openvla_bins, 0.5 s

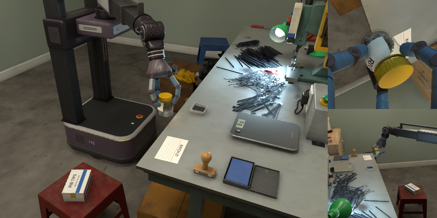R 0 -26 1006, 16 98 9, 33 3 -94, 47, tips 0 -30 146, 31 18 146, -25 15 146. Camera 1302, 1 -86 -50

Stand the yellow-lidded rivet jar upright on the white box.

30 115 148 127 151 142 59 128 128 128 128 128 128 128 128 128
